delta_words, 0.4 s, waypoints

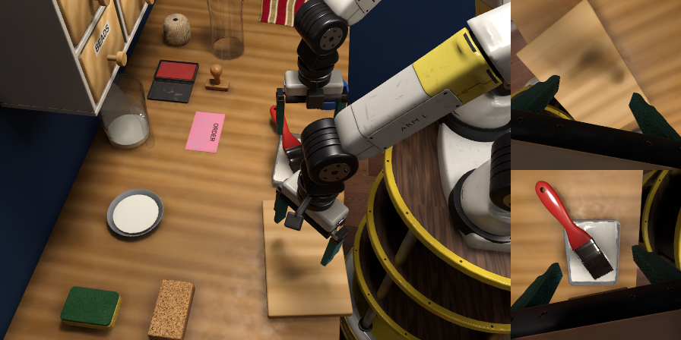R 115 783 707, 0 100 0, 100 0 4, 110. L 90 799 443, -6 100 2, -70 -6 72, 110. Camera 894, 0 80 60, 100 0 0

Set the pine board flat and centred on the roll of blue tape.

R left 9 down 13 near 67 tipaway 0 L right 7 near 81 ccw 26 tipright 2
